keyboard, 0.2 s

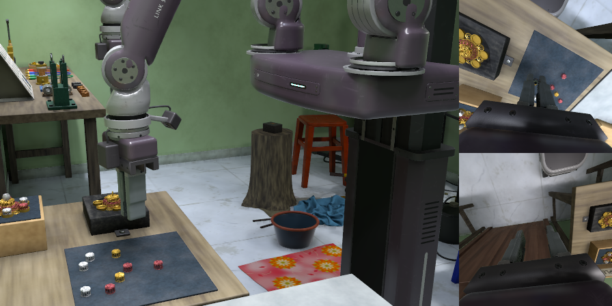R -254 186 1175, -1 100 0, 40 0 -92, 45. L -153 307 763, 1 100 0, 61 -1 -79, 11. Base. Camera 1180, 0 27 96, 100 0 0

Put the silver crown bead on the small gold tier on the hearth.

L> a20 r4 w42 x1
